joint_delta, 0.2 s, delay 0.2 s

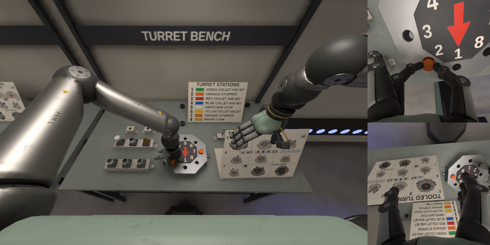R joints 141 56 -124 138 -77 25 77, 371 -265 354, 0 0 -100, 0 100 0, 126, tips 0 -75 145, 23 74 147, 0 74 147, -23 74 147. L joints 96 12 -126 111 -56 -8 -102, 407 56 88, 3 1 -100, -29 -96 -2, 19, tips 0 18 144, 23 -96 135, 0 -19 146, -23 -99 133. Torso joints 849. Base. Head 0 50. Camera 129 -2 752, 64 0 -77, 0 -100 0

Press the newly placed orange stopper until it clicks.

R502500501499499503499500i500500500m500500500r500500500 L501503501503498500500484t500497500i500496497m500510498r500499499 T499 B500500500 E500500
